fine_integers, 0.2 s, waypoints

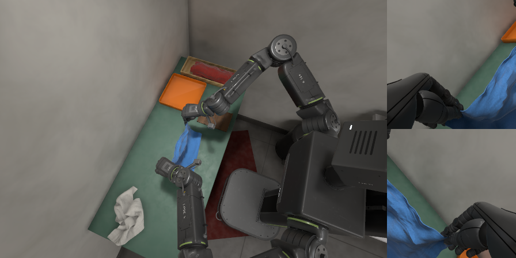R 553 -128 989, 16 5 -99, 96 21 17, 0, tips 12 42 104, 22 43 106, 2 39 105, -11 38 102, -24 40 91. L 554 97 990, 17 -3 -98, -96 22 -17, 0, tips 14 -37 105, 21 -40 105, 7 -41 107, -11 -39 102, -23 -40 92. Base. Camera 383 213 1783, 15 -36 -92, -93 -36 -1
55299,-12771,98947,18975,23684,2104,0,1244,4158,10401,2193,4304,10584,205,3873,10527,-1056,3802,10215,-2358,3964,9132,55399,9733,98951,-18833,23644,-2014,0,1448,-3688,10501,2143,-3997,10489,699,-4097,10729,-1090,-3860,10245,-2343,-3968,9188,0,0,0

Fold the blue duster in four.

59317,-12764,95768,18444,23956,2030,0,1578,6259,9421,1611,2981,10000,383,3209,10162,-1056,3796,10215,-2347,3950,9126,59360,9744,95757,-18703,23733,-2114,0,1495,-5855,9449,1641,-3003,10067,386,-3302,10258,-1090,-3904,10210,-2317,-4056,9174,11,-15,2
